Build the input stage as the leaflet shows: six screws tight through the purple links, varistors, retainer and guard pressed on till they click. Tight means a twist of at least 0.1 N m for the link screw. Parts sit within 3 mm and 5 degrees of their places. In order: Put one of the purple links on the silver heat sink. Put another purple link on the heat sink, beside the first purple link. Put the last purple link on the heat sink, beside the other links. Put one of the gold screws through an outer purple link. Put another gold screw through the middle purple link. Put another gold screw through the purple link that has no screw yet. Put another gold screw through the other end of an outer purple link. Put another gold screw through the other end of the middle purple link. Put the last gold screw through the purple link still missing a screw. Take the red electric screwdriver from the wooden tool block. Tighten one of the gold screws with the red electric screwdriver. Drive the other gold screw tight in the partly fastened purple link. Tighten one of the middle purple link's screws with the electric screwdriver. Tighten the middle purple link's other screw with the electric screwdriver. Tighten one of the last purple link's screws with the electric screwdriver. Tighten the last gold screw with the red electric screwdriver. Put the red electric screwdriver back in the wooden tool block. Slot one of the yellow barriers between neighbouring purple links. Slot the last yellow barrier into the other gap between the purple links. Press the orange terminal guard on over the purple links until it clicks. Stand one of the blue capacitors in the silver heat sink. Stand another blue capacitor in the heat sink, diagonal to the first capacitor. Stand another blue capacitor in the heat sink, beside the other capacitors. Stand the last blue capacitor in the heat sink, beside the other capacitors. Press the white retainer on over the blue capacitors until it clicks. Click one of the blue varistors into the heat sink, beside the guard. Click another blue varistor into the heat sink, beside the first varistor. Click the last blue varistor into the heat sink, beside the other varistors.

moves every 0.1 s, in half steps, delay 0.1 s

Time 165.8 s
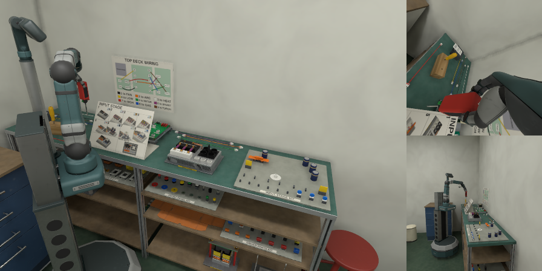C527 R327615628527593527430499572038t516518624i525568626m506574625e363570512

R607466466498522499500
R613476480498526499500
R617486497498528499500
R619492506498528499500
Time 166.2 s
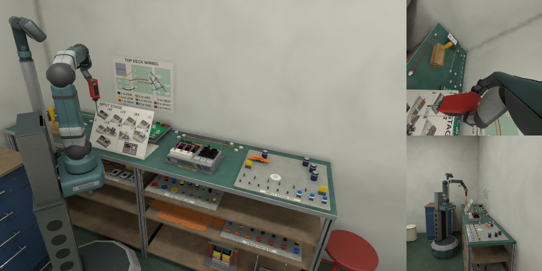C527 R348610623530593521443500582038t516518624i525568626m506574625e365570503

R622496509501530498500
R624496508501530498500
R625498500500530497500
R625498498498528499500
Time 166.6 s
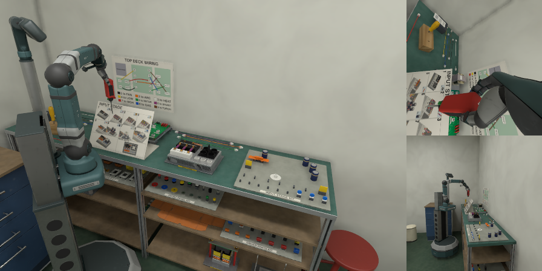C527 R372610624534593515461500592038t516518624i525568626m506574625e363570503

R626498493500530497500
R624496489501530498500
R623498481501528498500i496477492
R622498477500528497500
